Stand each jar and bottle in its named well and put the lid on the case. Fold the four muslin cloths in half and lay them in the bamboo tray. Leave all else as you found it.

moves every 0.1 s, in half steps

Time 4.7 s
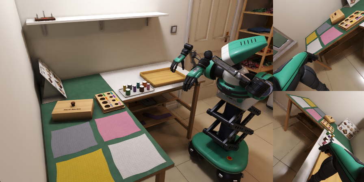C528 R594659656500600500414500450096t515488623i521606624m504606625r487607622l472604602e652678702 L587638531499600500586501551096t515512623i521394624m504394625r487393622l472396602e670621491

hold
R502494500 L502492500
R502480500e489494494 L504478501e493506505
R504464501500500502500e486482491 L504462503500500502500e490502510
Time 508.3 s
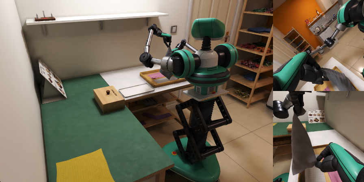C528 R584650696489582445401495513000t512540625i517548625m507545563r490543556l478542551e672644672 L572610679528596507407529477000t514463625i517450625m506455563r489457556l478458551e519620610

R511490515504512503500 L485500503500474500500e477502475
R511490515504512503500 L487500503500474500500
R509490514504512501500 L487500502502476500500
R509488516504514503500e522494500 L487500502502476500500
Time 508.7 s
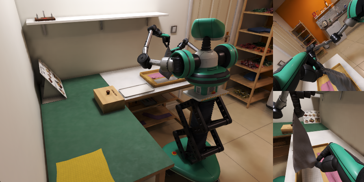C528 R586648699484584448402494521000t512540625i517548625m507545563r490543556l478542551e676645672 L570610680527596511412529463000t514463625i517450625m506455563r489457556l478458551e514621605

R509488514504514503500 L485502503500474500500
R509488514504512503500 L485502503500474500500
R509488514506512501500 L485502505500476500500
R509488514506514499500 L485502505500476500500
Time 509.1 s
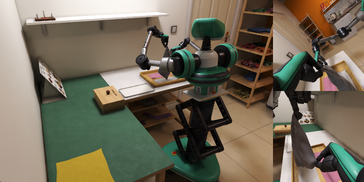C528 R588645703477585453405491531000t512540625i517548625m507545563r490543556l478542551e680644672 L566610681524596517421529446000t514462625i517450625m506455563r489457556l478458551e511621600

R508488512506516499500 L485504505500474500500
R508486512508516500500 L485504505500474500500
R508484512508516500500 L485504505500476502500
R508484510508516500500 L485502505500476502500
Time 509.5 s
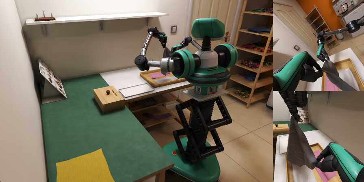C528 R589643706473587460409490540000t512540625i517548625m507545563r490543556l478542551e684643671 L563611683520596520431529433000t514462625i517450625m506455563r489457556l478458551e509621596

R508486510508516500500 L484502507500474500500
R508484510508514500500 L484504507500474500500
R506482509506514499500 L484506507500476500500
R508482512506516499500 L484504507500476500500
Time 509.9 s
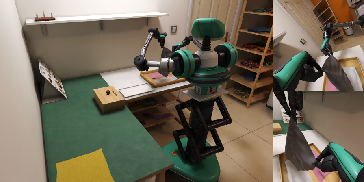C528 R591639709469590469415488550000t512540625i517548625m507545563r490543556l478542551e687642671 L559612685516596524446529421000t514462625i517450625m506455563r489457556l478458551e507621593

R506484511508516500500 L486504507500474502500
R506484509508514500500 L486504507500474502500
R506484509508514500500 L486506507500474500500
R506484509508516500500 L486506507500474500500e494490491
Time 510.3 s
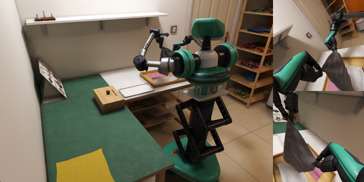C528 R592636711466591478421485559000t512540625i517548625m507545563r490543556l478542551e689641671 L556614686511596526462528412000t513462625i517450625m506455563r489457556l478458551e506620591

R504484509507516497500 L488506508500476502500
R504484509507514497500 L488506508500476502500
R504484509509514498500 L486508509498474500500
R502484509509514498500 L486510509498474500500
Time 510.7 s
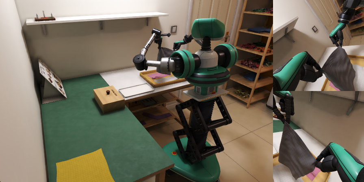C528 R593633713466593486426483565000t512540625i517548625m507545563r490543556l478542551e690639671 L553615688507596526477527407000t513462625i517450625m506455563r489457556l478458551e505619591

R500486508509516496500 L487510512500476500500
R501486506509514496500 L485512513500476502500
R501486506509514496500 L485514513500474502500
R500484508509514496500 L487512514500474500500
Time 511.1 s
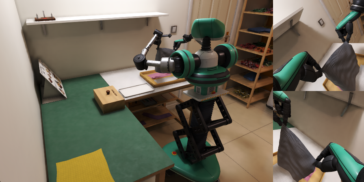C528 R593630716468595496434480573000t512540625i517548625m507545563r490543556l478542551e690637672 L550618691501596527496527404000t513462625i517450625m506455563r489457556l478458551e506619592

R498484508509514496500 L489512514500474500500
R499484506509516496500 L489514514500474500500
R501486506509516496500 L487516514500476502500
R500486508509514496500 L489516514498476502500
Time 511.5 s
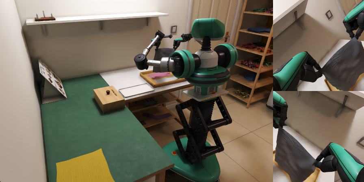C528 R593628717470595505441478577000t512540625i517548625m507545563r490543556l478542551e689635674 L547621694497596526512527404000t512462625i517450625m506455563r489457556l478458551e507619595

R498486508507514495500 L489514514498476500500
R499486506507514495500 L489512512500478500500
R499490504507510497500 L492512511500482502500
R499490504505506497500 L493508507500486502500
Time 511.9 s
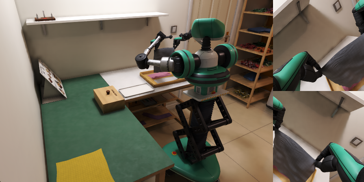C528 R593625719474596512448475581000t512540625i517549625m507545563r490543556l478542551e686633675 L545624697493597525527526407000t512462625i517451625m506455563r489457556l478458551e509619598

R502494502502504498500
L500500500500498500500
hold
R500500500
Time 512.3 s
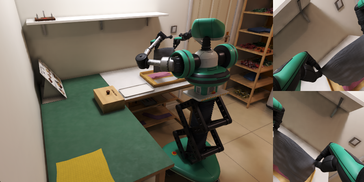C528 R593624720475596514449474582000t512540625i517549625m507545563r490543556l478542551e686633675 L545624697492597524529526408000t512462625i517451625m506455563r489457556l478458551e510619599

hold
hold
hold
hold
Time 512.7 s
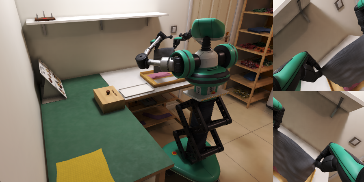C528 R593624720475596514449474582000t512540625i517549625m507545563r490543556l478542551e686633675 L545624697492597524529526408000t512462625i517451625m506455563r489457556l478458551e510619599

hold
hold
hold
hold
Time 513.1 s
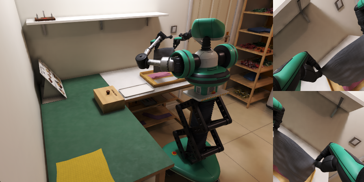C528 R593624720475596514449474582000t512540625i517549625m507545563r490543556l478542551e686633675 L545624697492597524529526408000t512462625i517451625m506455563r489457556l478458551e510619599

hold
hold
hold
R500504500500500498500 L498504500
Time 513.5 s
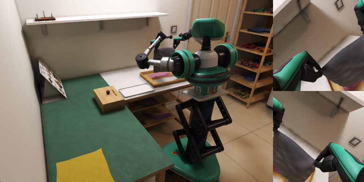C528 R593624720475596514449474582000t512540625i517549625m507545563r490543556l478542551e686633675 L545624697492597524529526408000t512462625i517451625m506455563r489457556l478458551e510619599

R498508502503502496500 L498510500
R493514505503502495500 L496518499500500502500
R493518507506502493500 L494522501
R493522507506502493500 L494526501500500502500
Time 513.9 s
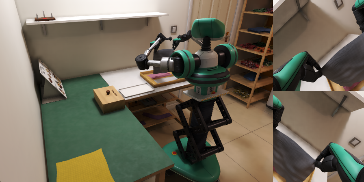C528 R592628721479596517449474582000t512540625i517549625m507545563r490543556l478542551e685633675 L544628698491597524529526408000t512462625i517451625m506455563r489457556l478458551e509620598

R491524506506502493500 L496526501e496504491
R491524506506502493500 L496526499500498502500
R491524506506502491500 L494526499
R493526507506502491500 L494528501500500502500
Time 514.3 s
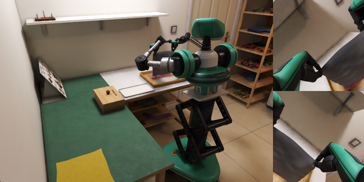C528 R590633722484597520448474582000t512540625i517549625m507545563r490543556l478542551e683634675 L543634698490597524530526408000t512462625i517451625m506455563r489457556l478458551e509622596

R493524507506502493500 L493526505
R493524507503502495500e496500501 L495526505
R494524507503502496500 L494526507
R496524509 L494524511
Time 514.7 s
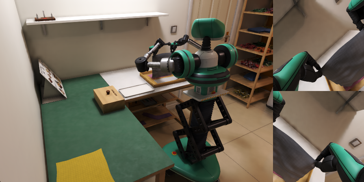C528 R589639724489597524449474582000t512540625i517549625m507545563r490543556l478542551e682635675 L541640699489597524529526408000t512462625i517451625m506455563r489457556l478458551e509624596

R496524509 L493522515
R496524511 L492520517
R493522515 L490518518
R492518517 L490516518
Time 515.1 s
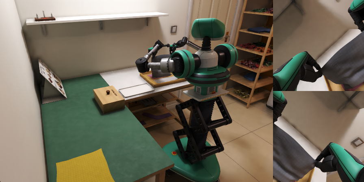C528 R588643727489597524449474582000t512540625i517549625m507545563r490543556l478542551e681637674 L540644703489597524529526408000t512462625i517451625m506455563r489457556l478458551e510626597

R492518517 L490516518
R492518517 L492516519
R492518517 L490518518
R492518517 L490518518
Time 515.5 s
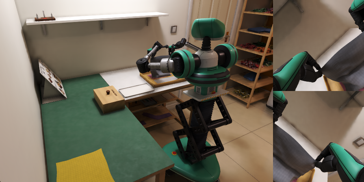C528 R586647731489597524449474582000t512540625i517549625m507545563r490543556l478542551e680638674 L538648707489597524529526408000t512462625i517451625m506455563r489457556l478458551e511627598

R492520517 L490518518
R492518517 L490516518
R492518517502500500500 L490516518502500502500
R492518517 L491518516
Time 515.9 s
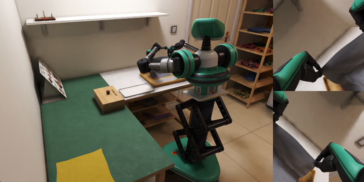C528 R584652735489596524448474582000t512540625i517549625m507545563r490543556l478542551e678639674 L536652711488596524529526408000t512462625i517451625m506455563r489457556l478458551e513629600

R492518517 L492518517502500500500
R492518517 L492518519
R492518517502500502500 L490518518
R492518517 L491518516502500500500e505500507
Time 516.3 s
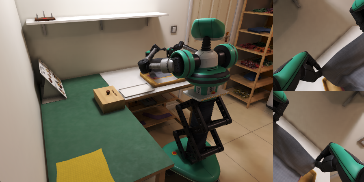C528 R582655738488596524449473581000t512540625i517549625m507545563r490543556l478542551e676640674 L534655715489596525529527408000t512462625i517451625m506455563r489457556l478458551e514630602

R493518515502500500500 L492518517
R493518515 L491518516
R492520517502500500500 L491520516502500502500
R492520517 L491520516
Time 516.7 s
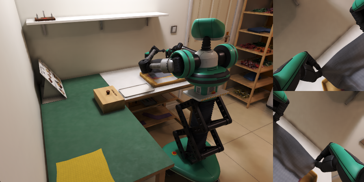C528 R580660742488596525448472581000t512540625i517549625m507545563r490543556l478542551e674641673 L532660719488596525529528408000t512462625i517451625m506455563r489457556l478458551e516631603

R493520515502502500500 L492520517502500500500
R493518515504502503500 L492518517504500501500
R493518515 L491518516
R495520515 L491520516
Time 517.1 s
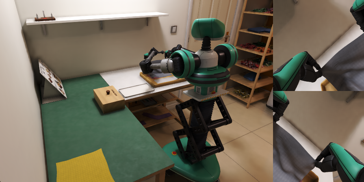C528 R579664745487596527449471581000t512540625i517549625m507545563r490543556l478542551e671642673 L531664722487596527528529409000t512462625i517451625m506455563r489457556l478458551e518632605

R495520515502500500500 L492520517
R493520515 L493518515502500500500
R493518515 L493516515
R496512511 L494512511
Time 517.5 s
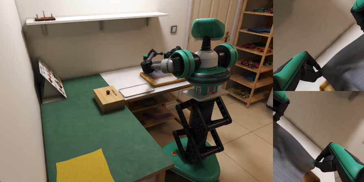C528 R578668748487595527449470581000t512540625i517549625m507545563r490543556l478542551e669643673 L529668726487595527528530409000t512462625i517451625m506455563r489457556l478458551e520634607

R496508507 L494508509
R499504504502500500500 L497504504
L500502500502498500500
hold
